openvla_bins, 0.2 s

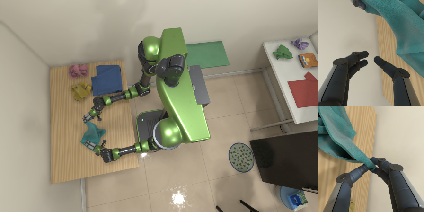R -578 115 1325, -76 61 24, -31 0 -95, 0, tips 0 -8 145, 12 6 147, -12 4 146. L -546 284 1287, -88 -39 26, 10 38 92, 13, tips 0 15 145, 12 -14 146, -12 -14 147. Base. Camera 1524, 9 -29 -95

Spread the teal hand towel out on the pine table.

129 124 115 128 128 128 0 128 128 128 128 128 128 128 128 128 129 124 114 128 128 128 25 128 128 128 128 128 128 128 128 128 128 128 128
